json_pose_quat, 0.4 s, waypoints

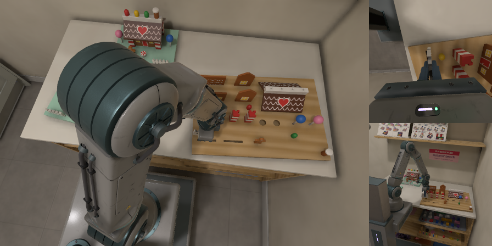R 369 -193 88, 0 0 -100, 100 4 0, 8. Base. Camera 144 -149 797, 34 5 -94, 13 -99 0
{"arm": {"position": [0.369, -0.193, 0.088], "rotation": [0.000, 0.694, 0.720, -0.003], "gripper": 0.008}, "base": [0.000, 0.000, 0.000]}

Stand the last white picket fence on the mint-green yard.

{"arm": {"position": [0.369, -0.040, 0.085], "rotation": [-0.003, 0.714, 0.700, -0.002], "gripper": 0.000}}
